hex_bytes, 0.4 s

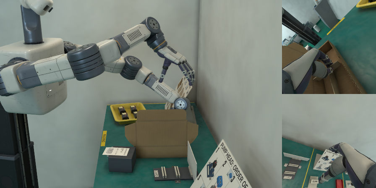R 126 374 1303, 0 100 0, 97 0 -25, 96, tips 15 -12 123, 21 106 124, 4 106 125, -13 107 122, -28 104 102. L 82 787 1656, -3 100 -4, 100 3 -4, 0, tips 16 -38 124, 24 -52 125, 7 -51 125, -10 -43 56, -22 -42 51. Base. Camera 846, -1 31 95, 100 2 0

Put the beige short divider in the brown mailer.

80080080080080080000080080080080080080080080080080080080080080080080480487C7EE7EB800FF2800800800800800800800800800800800800800800800800800800
